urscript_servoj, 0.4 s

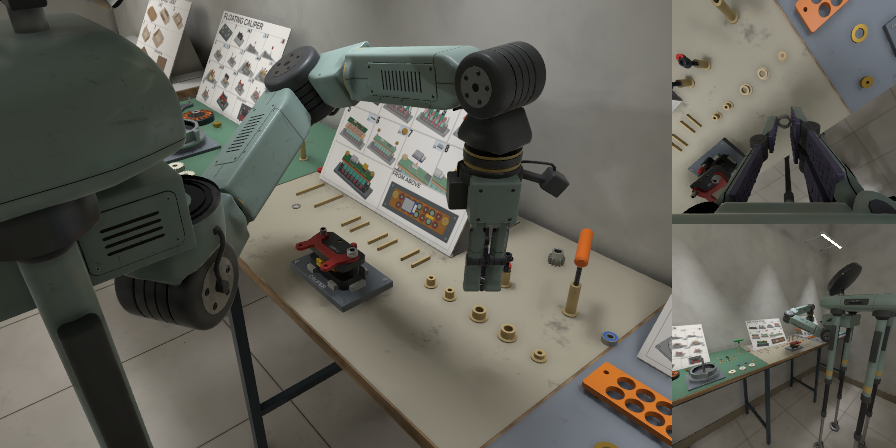R joints -34 109 66 119 62 100 -51, 545 -193 152, 0 0 -100, -64 -77 0, 16. Torso joints 587. Base. Camera 86 -554 572, 48 71 -52, 81 -58 -5
servoj([-0.5915, 1.9096, 1.1558, 2.0716, 1.0734, 1.7437, -0.8973])
rq_move(220)
set_torso([0.587])
set_base([0.000, 0.000, 0.0000])

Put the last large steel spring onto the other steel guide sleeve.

servoj([-0.9582, 1.8524, 1.0482, 2.2240, 1.0166, 1.7892, -0.7045])
rq_move(233)
set_base([0.000, 0.000, 0.0001])
